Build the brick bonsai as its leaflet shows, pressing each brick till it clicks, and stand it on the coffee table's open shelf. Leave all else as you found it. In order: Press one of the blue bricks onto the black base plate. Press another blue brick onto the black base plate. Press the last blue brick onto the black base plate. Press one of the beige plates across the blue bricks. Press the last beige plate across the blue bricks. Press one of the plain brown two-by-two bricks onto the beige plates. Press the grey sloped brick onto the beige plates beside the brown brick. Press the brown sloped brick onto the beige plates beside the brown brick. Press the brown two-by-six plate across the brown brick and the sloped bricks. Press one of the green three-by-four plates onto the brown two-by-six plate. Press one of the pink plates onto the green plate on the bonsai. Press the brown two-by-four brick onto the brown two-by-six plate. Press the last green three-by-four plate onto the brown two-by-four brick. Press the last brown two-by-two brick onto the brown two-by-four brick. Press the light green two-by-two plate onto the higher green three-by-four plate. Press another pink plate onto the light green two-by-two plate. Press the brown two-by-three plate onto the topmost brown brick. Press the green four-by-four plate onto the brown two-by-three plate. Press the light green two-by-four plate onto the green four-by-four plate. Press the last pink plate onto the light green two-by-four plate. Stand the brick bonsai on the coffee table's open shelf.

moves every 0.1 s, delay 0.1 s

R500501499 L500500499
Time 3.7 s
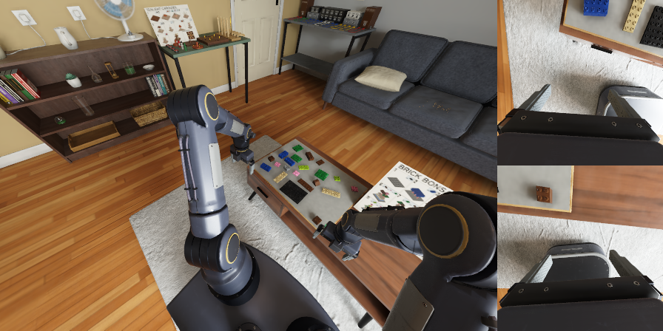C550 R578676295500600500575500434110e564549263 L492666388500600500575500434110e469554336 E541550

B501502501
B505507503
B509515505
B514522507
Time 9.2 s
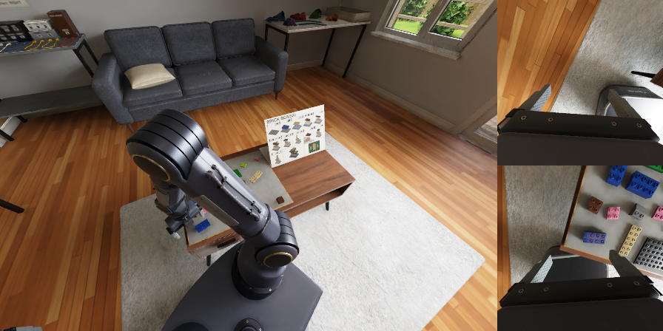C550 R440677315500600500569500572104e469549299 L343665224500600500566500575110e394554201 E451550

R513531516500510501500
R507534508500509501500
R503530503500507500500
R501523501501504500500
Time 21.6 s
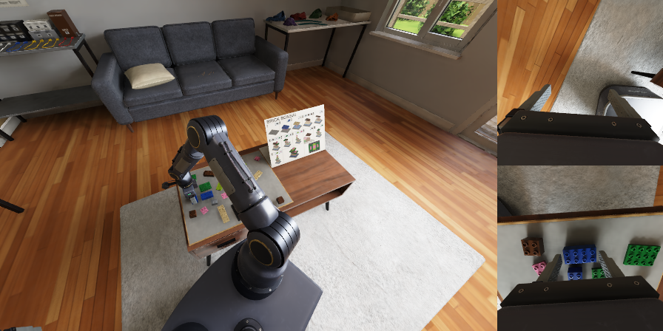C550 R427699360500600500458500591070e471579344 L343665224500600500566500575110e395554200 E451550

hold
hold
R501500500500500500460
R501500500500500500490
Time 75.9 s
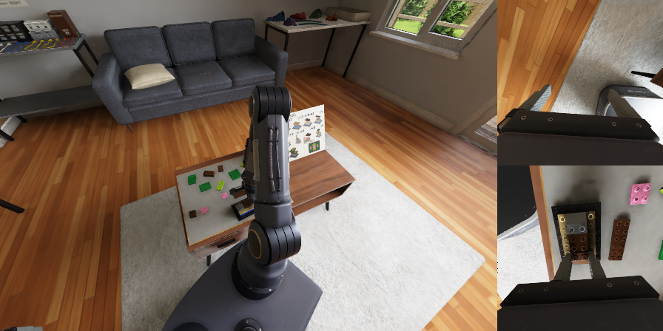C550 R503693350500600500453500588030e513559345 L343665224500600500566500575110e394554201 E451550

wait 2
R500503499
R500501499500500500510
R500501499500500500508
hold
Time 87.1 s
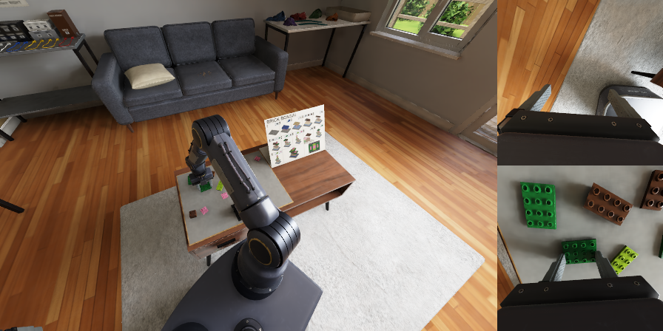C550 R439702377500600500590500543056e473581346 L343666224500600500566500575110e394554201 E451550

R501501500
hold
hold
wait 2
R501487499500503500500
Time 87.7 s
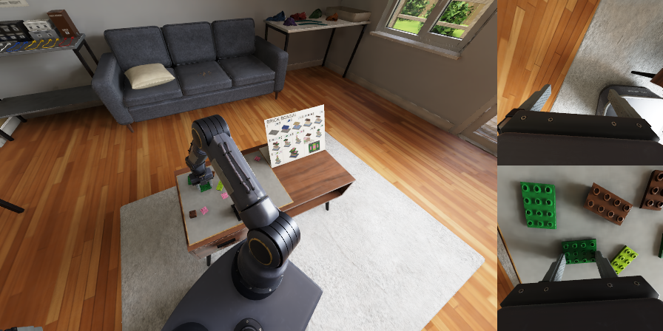C550 R439702377500600500590500543056e473581346 L343666224500600500566500575110e394554201 E451550

R504474498500506500500
R514464494500513500500
R524465490500520500500
R533471487500525500500
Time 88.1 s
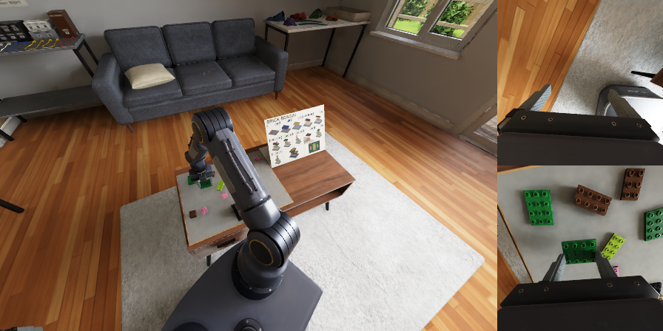C550 R443691375500600500595500530056e476573343 L343666224500600500566500575110e394554201 E451550

R538480484500527500500
R541488483500528500500
R541493483499529500500
R541497483499530500500
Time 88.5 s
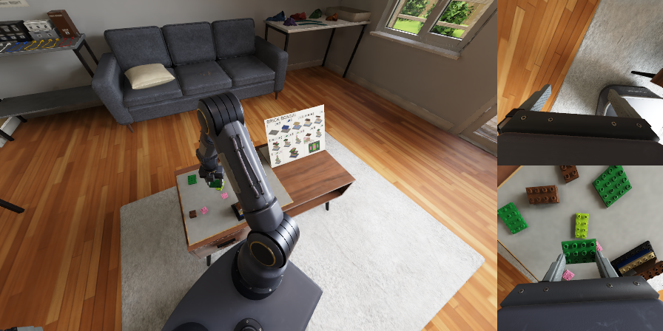C550 R460682368500600501599500489056e484560336 L343666224500600500566500575110e394554201 E451550

R541499483500530500500
R541500483500530500500
R542501483500530500500
R543502483500529500500
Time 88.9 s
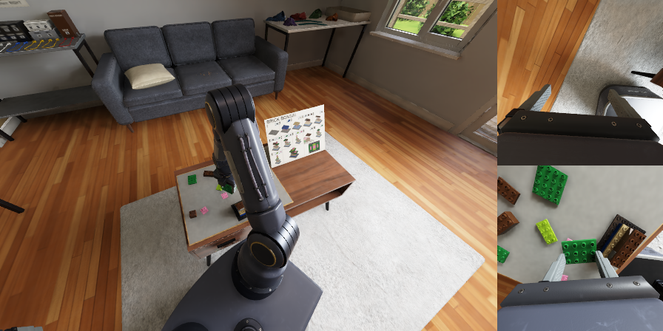C550 R477681361500600500584501446056e490553332 L343666224500600500566500575110e394554201 E451550

R543502482500527500500
R543503482499524500500
R540504484499520500500
R533505487500515500500
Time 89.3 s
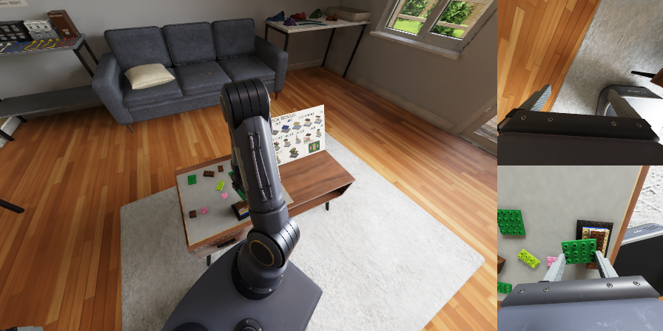C550 R495682353499600500558500419056e498550332 L343666224500600500566500575110e394554201 E451550

R524507490500510499500
R513508494500505499500
R505509498
R501507500
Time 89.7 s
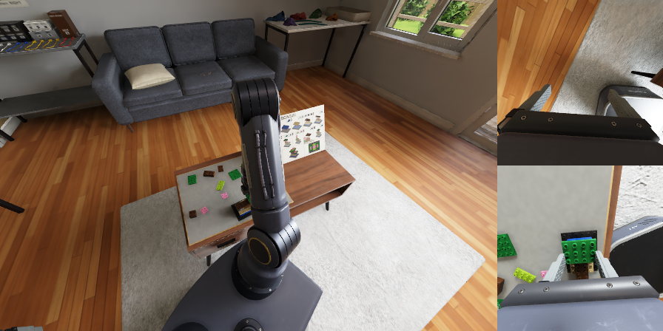C550 R503684350500600500547500412056e504550334 L343666224500600500566500575110e394554201 E451550

R501505501
hold
R500502500
hold
hold
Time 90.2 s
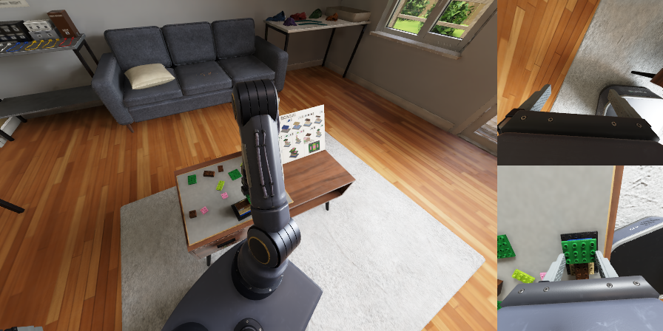C550 R503686350500600500547500412056e504552336 L343666224500600500566500575110e394554201 E451550

R501503500
R501505500
R501505500
R501505500
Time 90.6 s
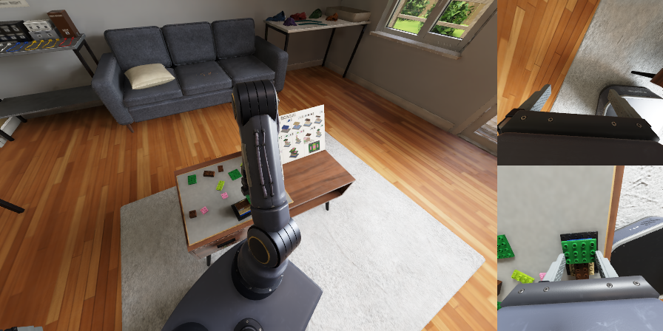C550 R503686350500600500547500412056e504552336 L343666224500600500566500575110e394554201 E451550

R501505500
R500506500
R500507500
R500508500
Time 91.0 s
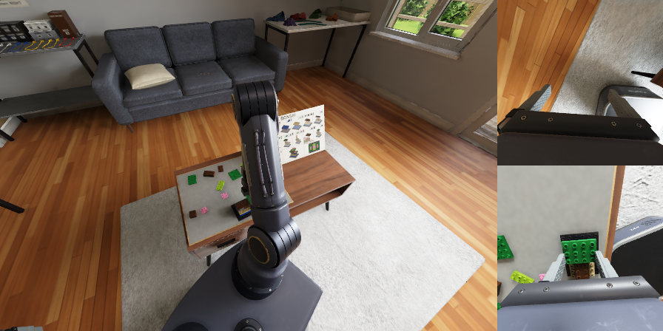C550 R503688350500600500547500412056e504553338 L343666224500600500566500575110e394554201 E451550

hold
hold
R501504499
R501502499
R501501499
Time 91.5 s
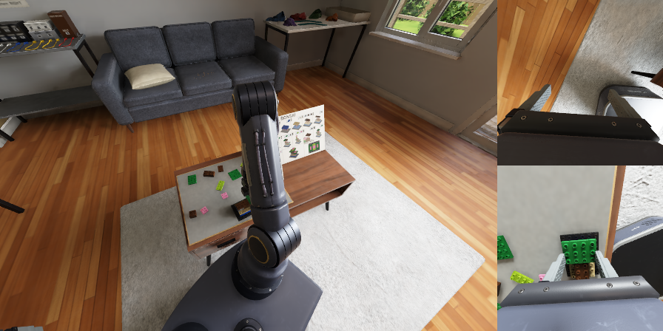C550 R503688350500600500547500412056e504554338 L343666224500600500566500575110e394554201 E451550

R500501499500500500510
hold
R501501500
hold
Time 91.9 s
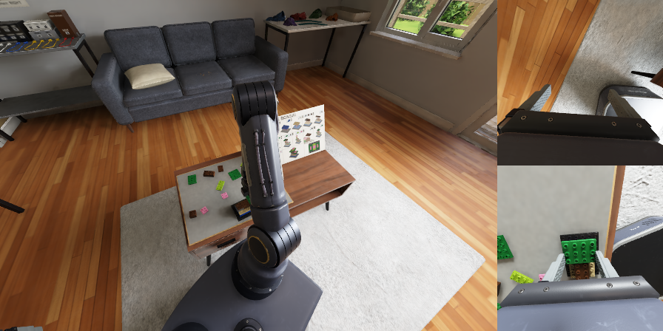C550 R503688350500600500547500412064e503554338 L343666224500600500566500575110e394554201 E451550

R500500501
R495490502
R488481505500500500472
R470484512
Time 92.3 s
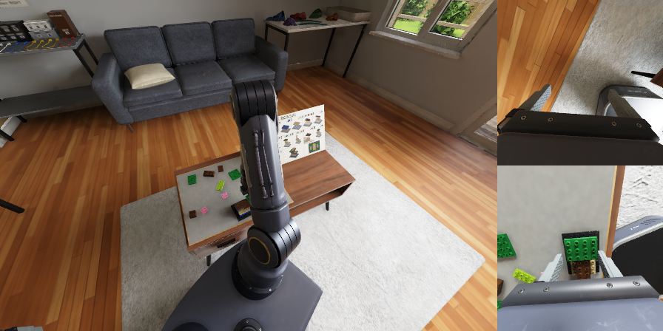C550 R502684351500600500547500412066e503552335 L343666224500600500566500575110e394554201 E451550

R453494518500501500500
R445502521500502500500
R444507522
R451519520
